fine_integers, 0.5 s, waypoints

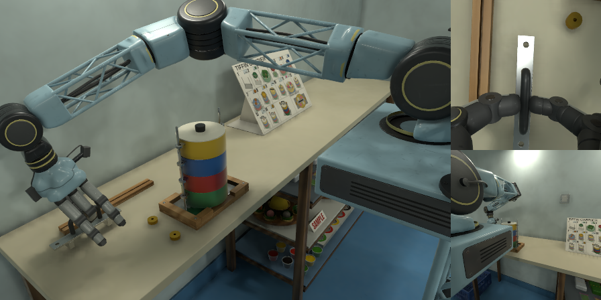R 668 453 68, -4 -29 -96, -100 -3 6, 6, tips 0 -17 157, 30 105 172, 0 12 159, -30 106 171. Base. Camera -72 759 592, 59 -67 -45, -76 -64 -4
66764,45322,6819,20851,-20021,2470,620,0,-1744,15718,3035,10458,17171,0,1206,15928,-3034,10631,17138,0,0,0

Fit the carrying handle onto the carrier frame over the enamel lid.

65758,42157,16718,20851,-20023,2480,0,0,-898,15267,3034,9672,17548,0,-105,15196,-3034,10769,17017,0,-1,1
